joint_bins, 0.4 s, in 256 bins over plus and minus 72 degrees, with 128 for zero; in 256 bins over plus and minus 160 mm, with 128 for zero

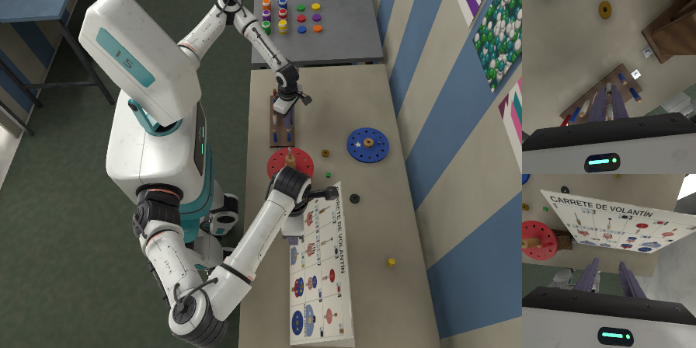R joints 134 55 -112 114 -62 94 60, 379 -249 315, 0 0 -100, -8 -100 0, 48. L joints 102 58 -122 114 87 -68 19, 403 282 68, 0 0 -100, -57 -82 0, 13. Torso joints 371. Base. Camera 358 -588 1226, -5 49 -87, 100 -4 -8

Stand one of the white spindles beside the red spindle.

128 128 128 128 128 128 128 96 134 130 132 131 133 120 127 16 128 128 128 128
